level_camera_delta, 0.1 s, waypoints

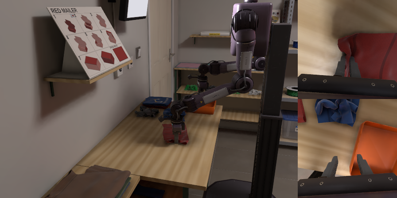R 340 600 1801, -8 100 3, 1 -2 100, 48. L 138 719 1395, 0 100 9, 4 -9 100, 10. Base. Camera 1512, -1 32 95, 100 2 0

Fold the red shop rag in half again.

R500501501500499500499 L500502501503500500499 B500500500
